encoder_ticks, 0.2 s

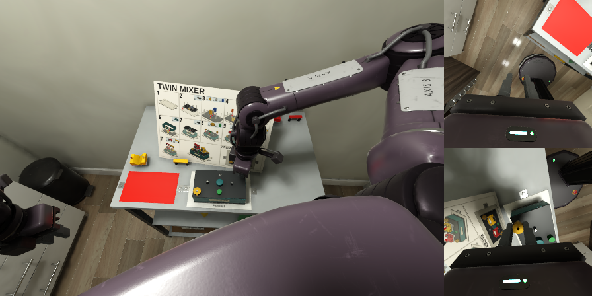R joints 94 54 -117 124 -68 -12 -72, 354 -207 100, 0 -1 -100, -75 66 0, 22. L joints 118 77 -123 131 -82 1 -36, 341 301 192, 0 0 -100, 1 -100 0, 24. Torso joints 837. Base. Head -24 57. Camera 119 -28 685, 50 -22 -84, -40 -92 0
3115,2659,713,3455,1269,1917,1232,22,3389,2919,650,3544,1118,2057,1634,24,837,0,0,2048,1777,2696

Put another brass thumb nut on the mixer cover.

3106,2657,710,3448,1277,1909,1226,0,3389,2919,650,3543,1118,2057,1634,24,837,0,0,2048,1777,2696
